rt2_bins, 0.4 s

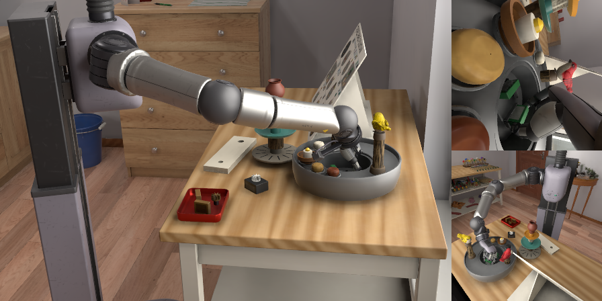R 628 -202 31, 42 -3 -91, 12 99 2, 19, tips 11 16 104, 12 59 105, 5 38 53, -9 36 47. Base. Camera 111 -1516 672, 13 91 -39, 99 -16 -5

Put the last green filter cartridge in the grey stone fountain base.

0 129 128 133 128 128 128 176 126 111 131 126 143 131 128 128 128 128 128 128 128 128 128
